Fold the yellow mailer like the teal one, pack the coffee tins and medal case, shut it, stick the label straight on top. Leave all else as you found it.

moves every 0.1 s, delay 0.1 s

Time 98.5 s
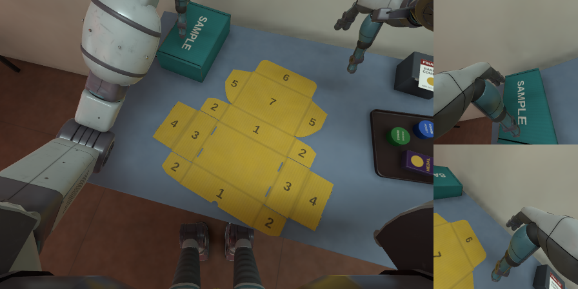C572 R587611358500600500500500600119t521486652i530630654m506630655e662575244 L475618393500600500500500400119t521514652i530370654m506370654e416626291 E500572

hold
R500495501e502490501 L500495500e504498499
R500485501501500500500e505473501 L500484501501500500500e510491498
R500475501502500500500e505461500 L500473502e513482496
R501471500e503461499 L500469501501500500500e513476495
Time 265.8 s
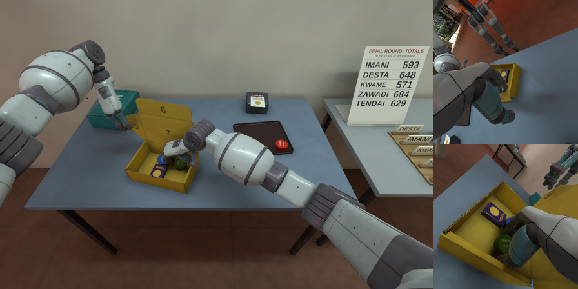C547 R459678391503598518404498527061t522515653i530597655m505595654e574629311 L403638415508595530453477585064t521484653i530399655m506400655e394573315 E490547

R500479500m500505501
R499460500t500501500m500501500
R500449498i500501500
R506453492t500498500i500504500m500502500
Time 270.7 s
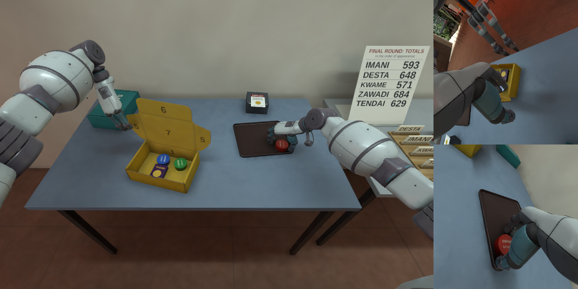C547 R575679419510598514419500558071t521512653i530604655m506604655e629610293 L403639415508595530453477585064t521484653i530399655m506400655e394573315 E490547

Rt500511500i500489500m500489500
Rt500511500i500489500m500489500
Rt500510500i500488500m500489500
Rt500500499i500499500m500500499
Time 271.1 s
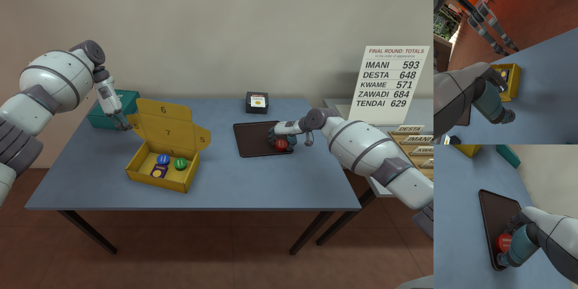C547 R575679419510598514419500558052t521521653i530594655m506593655e629610293 L403639415508595530453477585064t521484653i530399655m506400655e394573315 E490547

Rt501506499i500498499m500500499
Rt501512498i500496498m500500498
Ri500494498m500498499
Rt501512498i499491499m500495499
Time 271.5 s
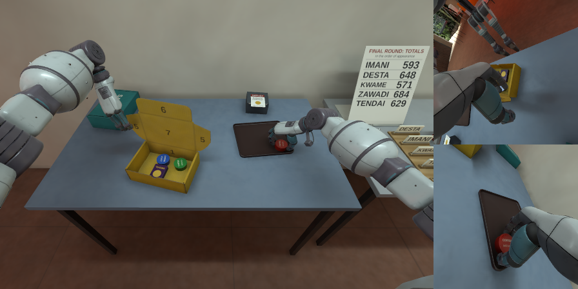C547 R575679419510598514419500558052t522521653i530593655m506593654e629610293 L403639415508595530453477585064t521484653i530399655m506400655e394573315 E490547

hold
hold
Rt500512499
hold
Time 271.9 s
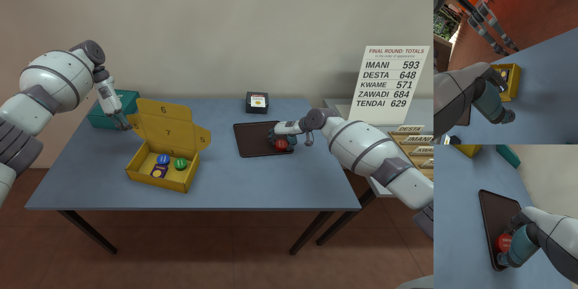C547 R575679419510598514419500558051t522522653i530593655m506592654e629610293 L403639415508595530453477585064t521484653i530399655m506400655e394573315 E490547

hold
R500499500
hold
hold
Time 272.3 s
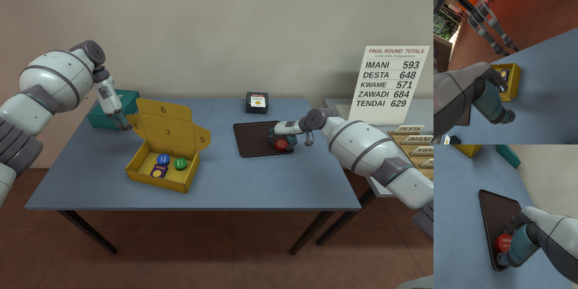C547 R575679419510598514419500558051t521522653i530593655m506592654e629610293 L403639415508595530453477585064t521484653i530399655m506400655e394573315 E490547

hold
R500491500
R500479500
R501463500
